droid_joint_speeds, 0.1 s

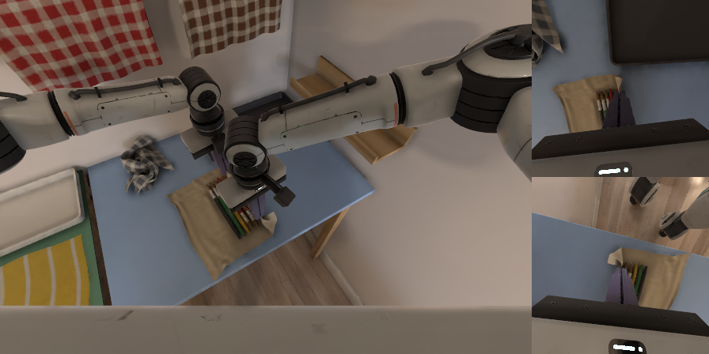R joints 89 4 -113 93 86 -69 55, 391 20 49, 3 -4 -100, -57 82 -5, 2. L joints 76 25 -93 80 78 -76 -88, 522 113 49, 4 -3 -100, 58 -82 5, 2. Torso joints 373. Base. Head 0 56. Camera 141 0 570, 56 0 -83, 0 -100 0

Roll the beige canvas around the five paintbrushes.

[-0.06, -0.05, 0.06, -0.06, 0.05, 0.01, -0.02, 0.98, 0.00, 0.10, -0.02, 0.11, 0.00, -0.06, 0.01, 0.97, 0.000, 0.000, 0.000, 0.00, 0.00, 0.00]
